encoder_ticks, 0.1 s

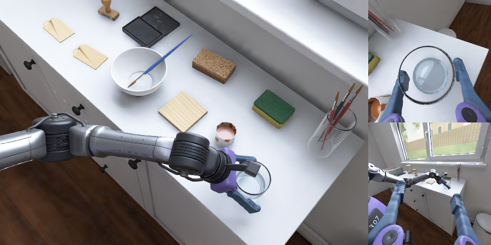R joints 34 32 -11 122 -76 65 -8, 426 -99 1117, 13 99 -7, 92 -15 -36, 100. L joints 33 36 -22 92 -148 68 17, 652 353 850, 70 -3 -72, -5 -100 0, 100. Torso joints 182. Camera 473 62 1638, 3 50 -87, 100 -3 2
2432,2411,1924,3431,1188,2790,1960,100,2428,2460,1799,3090,367,2821,2243,100,182

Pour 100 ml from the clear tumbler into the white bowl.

2432,2411,1924,3431,1188,2790,1960,100,2428,2460,1799,3090,367,2821,2243,60,182
